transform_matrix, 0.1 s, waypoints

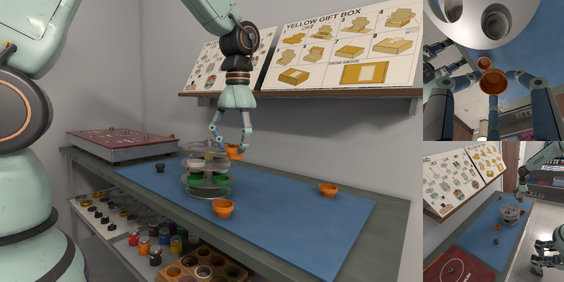R 390 -103 186, 0 0 -100, 55 -83 1, 48, tips 0 -32 146, 28 16 146, -28 16 146. Base. Camera -63 -448 291, 72 68 -17, 69 -72 2
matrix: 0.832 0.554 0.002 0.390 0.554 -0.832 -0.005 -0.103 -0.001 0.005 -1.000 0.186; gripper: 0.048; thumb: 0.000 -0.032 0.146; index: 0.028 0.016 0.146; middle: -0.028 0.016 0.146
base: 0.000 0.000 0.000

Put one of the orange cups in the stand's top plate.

matrix: 0.850 0.526 0.001 0.410 0.526 -0.850 0.000 -0.066 0.001 0.001 -1.000 0.215; gripper: 0.034; thumb: 0.000 -0.025 0.144; index: 0.018 0.010 0.143; middle: -0.018 0.010 0.143
base: 0.000 0.000 -0.001
